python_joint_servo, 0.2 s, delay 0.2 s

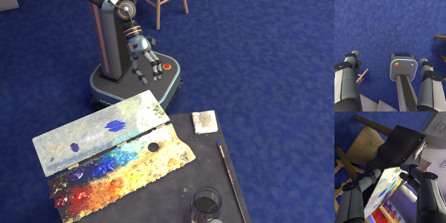R joints -41 22 111 -36 -44 49, 318 -439 795, 59 -48 -65, 75 4 66, 42, tips 0 -30 145, 12 29 147, -12 29 147. L joints 24 0 79 0 -103 90, 543 237 861, 0 0 -100, 0 -100 0, 126, tips 0 75 145, 12 -74 147, -12 -74 147. Torso joints 782. Camera 655 -1098 1621, -22 54 -81, 92 40 2
right.servo_j([-0.720, 0.388, 1.935, -0.629, -0.766, 0.859])
right.gripper.move(0.042)
right.move_thumb(0.000, -0.030, 0.145)
right.move_index(0.012, 0.029, 0.147)
right.move_middle(-0.012, 0.029, 0.147)
left.servo_j([0.424, -0.002, 1.379, -0.003, -1.803, 1.571])
left.gripper.move(0.126)
left.move_thumb(0.000, 0.075, 0.145)
left.move_index(0.012, -0.074, 0.147)
left.move_middle(-0.012, -0.074, 0.147)
torso.move(0.782)

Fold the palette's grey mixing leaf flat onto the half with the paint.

right.servo_j([-0.618, 0.361, 1.750, -0.756, -0.698, 1.063])
right.move_thumb(0.000, -0.031, 0.146)
left.servo_j([0.424, -0.001, 1.377, -0.002, -1.801, 1.570])
